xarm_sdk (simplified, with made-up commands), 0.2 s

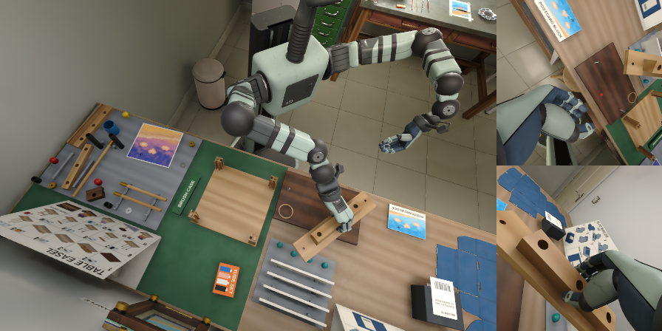R 614 -146 202, 25 3 -97, 96 11 26, 26, tips 12 18 104, 19 57 105, 3 58 105, -11 58 102. L 475 142 243, -32 -91 -27, -39 -14 91, 20, tips 12 -23 105, 18 -55 105, 4 -55 105, -10 -56 102. Base. Camera 606 -502 962, -36 22 -91, 46 88 3
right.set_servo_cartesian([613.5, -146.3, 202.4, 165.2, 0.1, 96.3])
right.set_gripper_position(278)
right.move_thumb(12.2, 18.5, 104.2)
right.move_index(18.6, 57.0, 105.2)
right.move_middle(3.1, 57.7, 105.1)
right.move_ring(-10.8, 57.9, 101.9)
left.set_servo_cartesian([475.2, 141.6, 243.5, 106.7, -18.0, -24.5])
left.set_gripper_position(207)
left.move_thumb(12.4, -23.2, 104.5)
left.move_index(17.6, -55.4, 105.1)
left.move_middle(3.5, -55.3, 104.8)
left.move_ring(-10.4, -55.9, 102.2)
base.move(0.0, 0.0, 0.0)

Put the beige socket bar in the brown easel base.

right.set_servo_cartesian([612.5, -146.6, 204.0, 165.0, 0.0, 96.3])
right.set_gripper_position(120)
right.move_thumb(13.0, 46.0, 94.4)
right.move_index(17.7, 41.7, 100.1)
right.move_middle(3.4, 50.2, 102.7)
right.move_ring(-10.6, 53.7, 100.8)
left.set_servo_cartesian([474.1, 141.7, 244.0, 106.8, -18.0, -24.6])
left.set_gripper_position(202)
left.move_thumb(12.3, -23.2, 104.5)
left.move_index(17.6, -55.6, 105.1)
left.move_middle(3.5, -54.7, 104.9)
left.move_ring(-10.5, -55.7, 102.2)
base.move(15.6, 19.7, 3.6)
